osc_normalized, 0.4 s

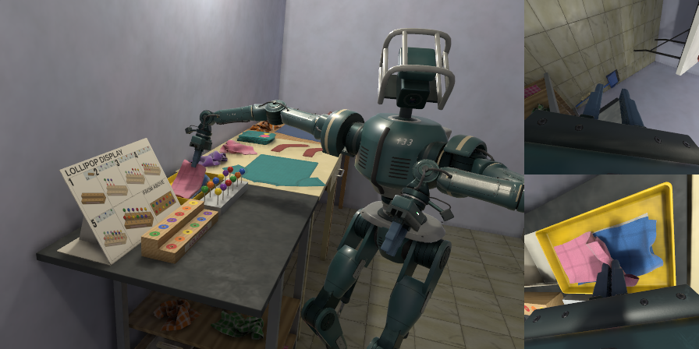R 293 -783 98, 32 1 -95, -84 -46 -29, 3. L 409 217 182, 57 0 -82, 82 1 57, 28. Base. Camera 1264 635 659, -66 -68 -33, -73 68 7

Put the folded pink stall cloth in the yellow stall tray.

[-0.090, -0.052, -0.170, 0.029, -0.056, 0.001, 0.90, 0.000, 0.000, 0.000, 0.000, 0.000, 0.000, 0.49, 0.000, 0.000, 0.000]
